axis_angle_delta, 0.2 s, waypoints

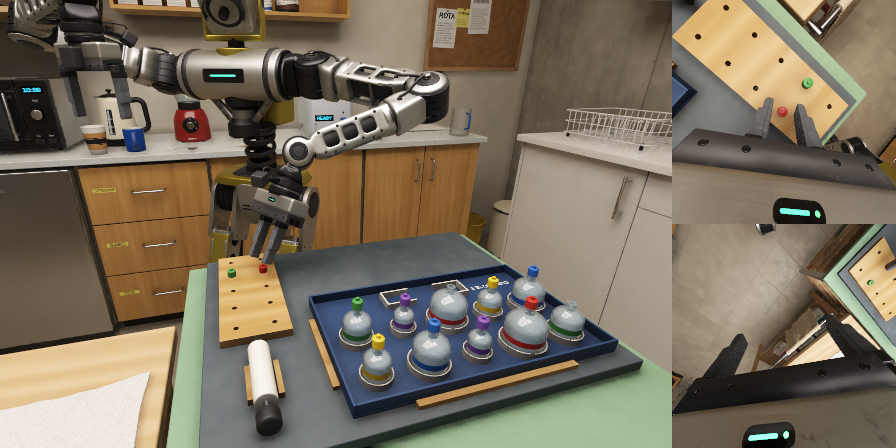R 394 -90 1130, 0 0 -100, 0 100 0, 110. L 396 245 875, 46 -20 -86, -40 -92 0, 31. Base. Camera 956 593 1207, -87 -30 -38, -33 94 0

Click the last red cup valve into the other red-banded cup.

right position: 0.0 0.0 0.0
left position: -0.1 0.0 -1.5
base: 0.0 0.0 0.0
